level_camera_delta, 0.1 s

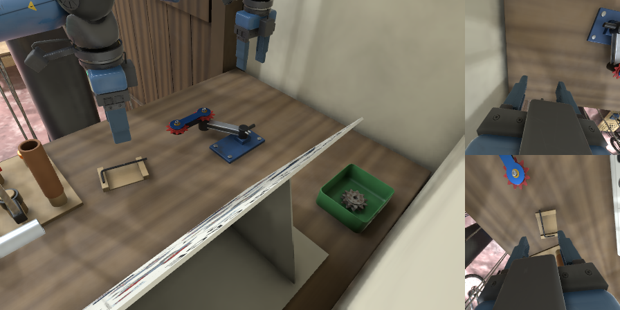R -190 339 434, 0 100 0, 46 0 -89, 60. L 71 339 735, 0 100 0, -73 0 -68, 60. Base. Camera 1276, 4 68 73, 100 -6 0

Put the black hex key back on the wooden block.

done
